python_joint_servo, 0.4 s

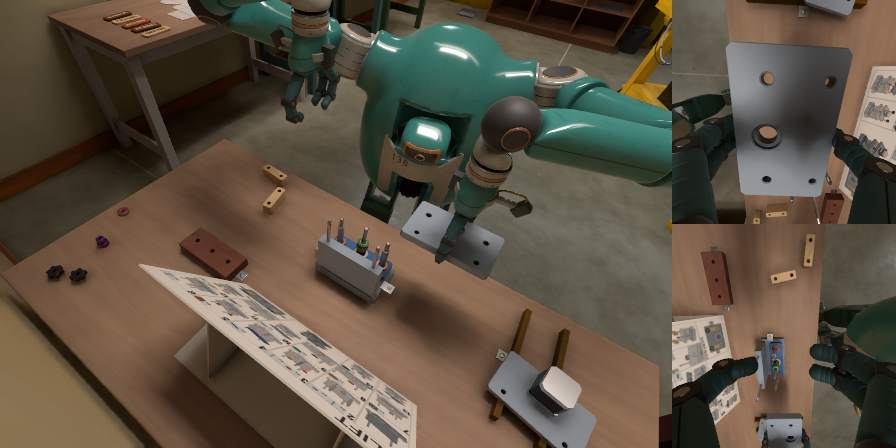R joints 108 82 -54 121 -55 107 86, 316 -222 338, 0 -1 -100, -97 22 0, 50, tips 0 -34 131, 12 33 132, -12 33 132. L joints 102 55 -67 110 -76 95 64, 406 104 217, 0 0 -100, 97 -25 0, 94, tips 0 57 145, 12 -55 147, -12 -55 146. Torso joints 474. Base. Camera 851 8 682, -63 -19 -75, -34 94 6
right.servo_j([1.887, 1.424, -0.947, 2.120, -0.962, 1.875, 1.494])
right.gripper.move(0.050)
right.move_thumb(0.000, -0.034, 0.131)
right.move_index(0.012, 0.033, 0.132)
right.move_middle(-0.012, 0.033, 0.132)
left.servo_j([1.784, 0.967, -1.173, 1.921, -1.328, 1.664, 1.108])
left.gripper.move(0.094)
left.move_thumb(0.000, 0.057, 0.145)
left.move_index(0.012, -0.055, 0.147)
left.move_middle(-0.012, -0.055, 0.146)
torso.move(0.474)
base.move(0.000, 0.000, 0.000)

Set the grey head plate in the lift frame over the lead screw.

right.servo_j([1.886, 1.425, -0.947, 2.120, -0.961, 1.875, 1.494])
left.gripper.move(0.079)
left.move_thumb(0.000, 0.020, 0.142)
left.move_index(0.012, -0.026, 0.145)
left.move_middle(-0.012, -0.024, 0.145)
base.move(0.002, -0.041, 0.000)
